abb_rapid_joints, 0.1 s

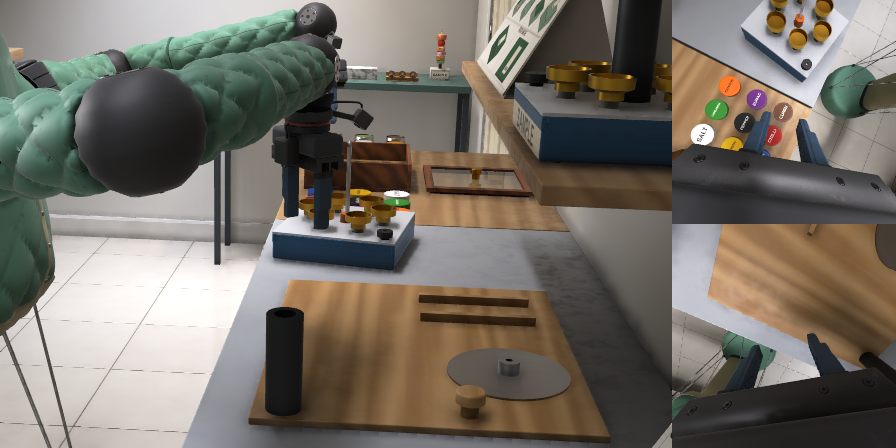R joints 107 42 -93 124 -76 89 -138, 599 -80 174, 1 0 -100, 64 -77 0, 64. L joints 123 95 -107 110 117 -91 -56, 571 599 198, 12 -47 -88, -97 -25 1, 37. Torso joints 529. Base. Camera 712 -1442 547, -5 96 -27, 100 6 3
T_ROB_R: MoveAbsJ [106.6,41.6,-93.2,123.7,-76.1,89.1,-138.2], vmax, fine, tool0;
T_ROB_R: g_MoveTo 63.6;
T_ROB_L: MoveAbsJ [123.3,94.8,-106.9,109.5,117.5,-90.8,-56.2], vmax, fine, tool0;
T_ROB_L: g_MoveTo 36.6;
Set_torso [529.5];
Set_base [0.0,0.0,0.0];

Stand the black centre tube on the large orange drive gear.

T_ROB_R: MoveAbsJ [107.2,47.8,-93.6,125.2,-76.0,90.4,-141.3], vmax, fine, tool0;
T_ROB_L: MoveAbsJ [123.3,94.8,-106.9,109.5,117.4,-90.8,-56.2], vmax, fine, tool0;
